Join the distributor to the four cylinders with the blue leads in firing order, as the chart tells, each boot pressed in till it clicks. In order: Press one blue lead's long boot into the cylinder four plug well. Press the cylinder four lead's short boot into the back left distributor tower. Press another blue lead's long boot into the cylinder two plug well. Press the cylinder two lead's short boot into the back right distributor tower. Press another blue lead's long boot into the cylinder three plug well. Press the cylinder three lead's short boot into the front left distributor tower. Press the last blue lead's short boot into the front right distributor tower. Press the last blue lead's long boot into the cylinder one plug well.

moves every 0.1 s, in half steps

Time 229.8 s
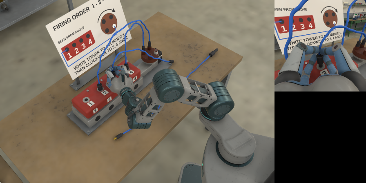C551 R468756487460510591564574520020t500484654i510500652m500523657r474500658e525700416

R502514498
R502514498
R502510500490500496500
R500506500480500492500
R502500500474500488500
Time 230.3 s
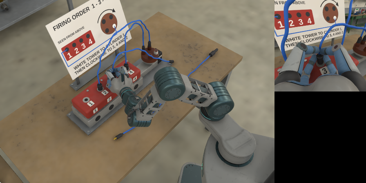C551 R468759488461518590566574514020t500484654i510500651m500524657r474500658e526699417

R500500500472500488500
R500502500472500486500
R500502500472500486500
R500510498
R502516496494498498500
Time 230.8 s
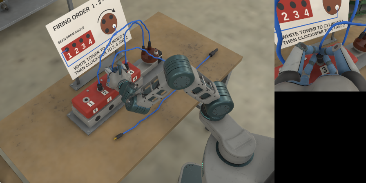C551 R467759489463536586571570501020t500485653i510500651m500524657r474500658e534689422

R502524496500498498500
R500528496
R500528496
R500536496
R500538498
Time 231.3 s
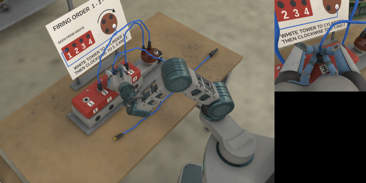C551 R468762488462533586570571503018t500485653i510500651m500522656r476500658e531692421

R500536498m500462474
R498526498
R498514498
R500506498
R500498498
